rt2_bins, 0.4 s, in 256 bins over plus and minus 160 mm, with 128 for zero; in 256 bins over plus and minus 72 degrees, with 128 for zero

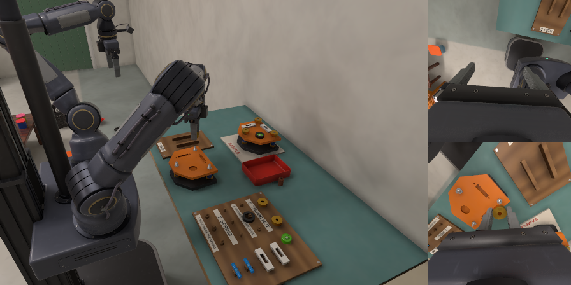R 417 26 121, 0 0 -100, 56 83 0, 30. L 203 382 276, 0 0 -100, 10 -100 0, 110. Base. Camera 107 -821 663, 35 77 -54, 91 -40 2

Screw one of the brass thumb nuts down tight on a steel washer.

0 127 129 119 128 128 128 208 128 128 128 128 128 128 0 128 128 128
